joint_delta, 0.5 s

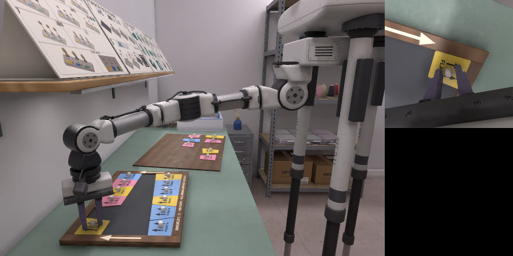R joints -2 84 -91 53 86 -85 -64, 828 324 30, 0 1 -100, 87 49 0, 25. Torso joints 643. Base. Camera 554 872 410, 3 -97 -23, -100 -3 -1

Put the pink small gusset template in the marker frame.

R505508506511501490505501 B500500500
